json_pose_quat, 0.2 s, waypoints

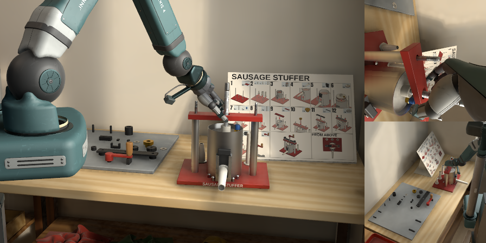R 546 300 1043, 64 -17 -75, 26 96 0, 37, tips 15 11 124, 15 82 125, 6 44 71. Base. Camera 149 -1077 1391, 19 95 -25, 98 -19 1
{"arm": {"position": [0.546, 0.300, 1.043], "rotation": [0.349, 0.126, 0.927, -0.045], "gripper": 0.037, "thumb": [0.015, 0.011, 0.124], "index": [0.015, 0.082, 0.125], "middle": [0.006, 0.044, 0.071]}, "base": [0.000, 0.000, 0.000]}

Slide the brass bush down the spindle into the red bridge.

{"arm": {"rotation": [0.350, 0.126, 0.927, -0.045], "gripper": 0.036, "thumb": [0.015, 0.012, 0.124], "index": [0.015, 0.081, 0.125], "middle": [0.006, 0.044, 0.074]}}
